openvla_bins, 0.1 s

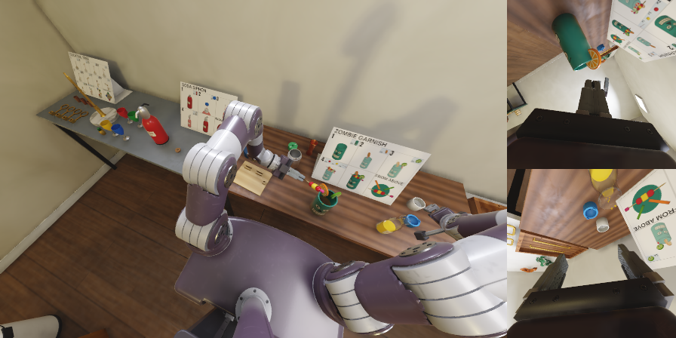R 668 183 597, 59 14 80, -47 -74 48, 93. L 207 37 740, 87 47 13, 48 -86 -17, 3. Base. Camera 856, 0 -54 -84

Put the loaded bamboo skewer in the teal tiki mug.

128 128 128 128 128 128 253 136 130 124 100 118 128 3 128 128 128
